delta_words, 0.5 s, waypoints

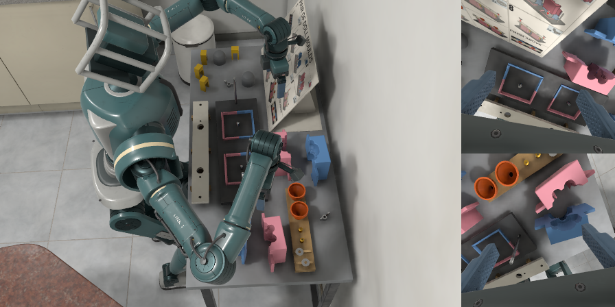R 38 1117 617, 0 100 0, -26 0 -96, 110. L 84 1122 1006, 0 100 0, 24 0 -97, 107. Base. Camera 1378, -4 84 55, 100 5 0

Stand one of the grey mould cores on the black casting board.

R left 73 down 112 near 42 tipaway 4 ccw 6 tipleft 20 L left 86 down 77 away 150 ccw 2 close 43 B500500500
